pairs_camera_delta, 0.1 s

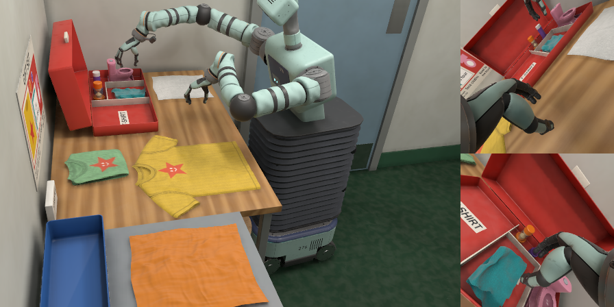R -434 -381 1885, -7 83 55, -94 12 -31, 46, tips 13 10 105, 18 68 106, 3 68 105. L -133 -212 1781, -7 80 60, 99 0 11, 46, tips 12 -10 105, 18 -69 105, 3 -69 105. Base. Camera 1671, 7 -84 -55

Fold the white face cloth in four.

R: position x=+0 y=+0 z=+0 grip=+1 thumb thumb_x=+0 thumb_y=+0 thumb_z=+0 index index_x=+0 index_y=+0 index_z=+0 middle middle_x=+0 middle_y=+0 middle_z=+0 | L: position x=-13 y=-22 z=+35 rotation rx=+1.7 ry=+0.0 rz=+0.3 grip=+1 thumb thumb_x=+0 thumb_y=+1 thumb_z=+0 index index_x=+0 index_y=+0 index_z=+0 middle middle_x=+0 middle_y=+0 middle_z=+0
